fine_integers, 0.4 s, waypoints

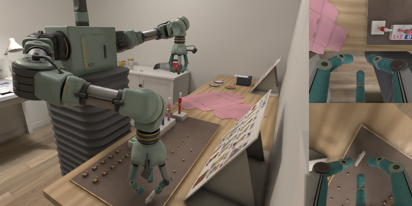R 601 -290 868, 1 0 -100, -100 -2 -1, 36, tips 0 -26 146, 22 13 147, -22 13 146. L 364 348 1058, 0 0 -100, 50 -86 0, 35, tips 0 26 147, 22 -13 146, -22 -13 146. Base. Camera 846 -640 1274, -51 78 -35, 84 54 0
60128,-29016,86799,-22400,21897,-37,3584,0,-2601,14629,2242,1267,14651,-2230,1334,14633,36448,34812,105812,30288,8195,2,3546,0,2579,14703,2240,-1274,14631,-2212,-1295,14647,0,0,0

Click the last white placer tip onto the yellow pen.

60237,-29183,83599,-22276,22159,-5,2365,0,-1922,14629,1619,949,14658,-1604,963,14642,36458,34885,105817,30281,8192,2,3464,0,2517,14620,2232,-1282,14626,-2211,-1238,14673,-34,-50,-2
